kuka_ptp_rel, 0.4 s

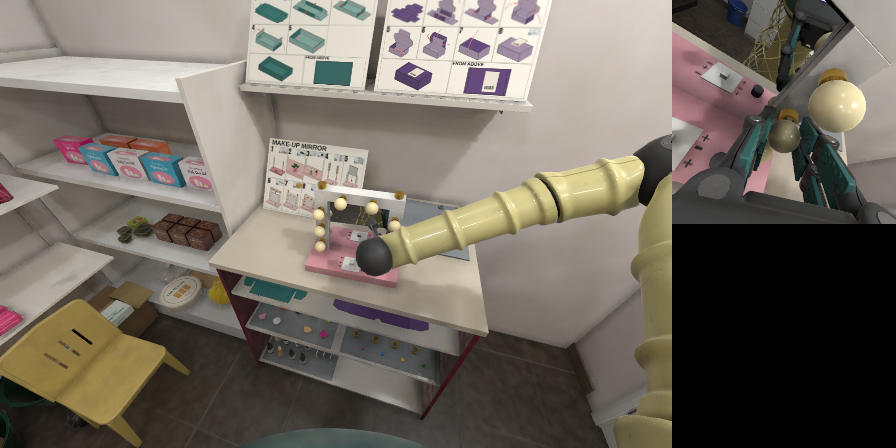R joints 110 33 54 127 38 90 103, 721 -130 131, 77 -31 -55, -14 -94 32, 33. Torso joints 676. Base. Camera 137 4 676, 78 4 -63, 5 -100 0

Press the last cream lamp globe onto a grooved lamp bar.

GRIP(42.6)
